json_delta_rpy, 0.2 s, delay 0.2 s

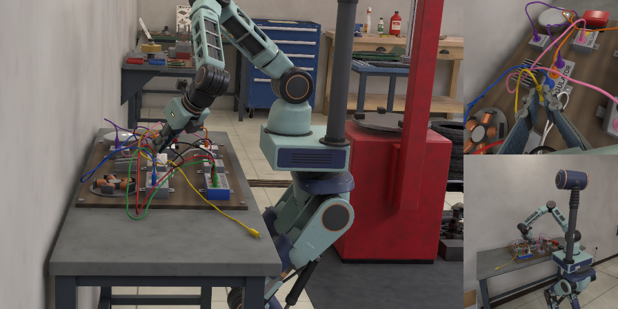R 424 223 95, 44 -52 -74, -77 -64 -1, 11. Base. Camera 440 2002 548, -12 -96 -25, -99 11 5

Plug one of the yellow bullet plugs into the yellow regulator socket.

{"arm": {"grip": 0.00}}
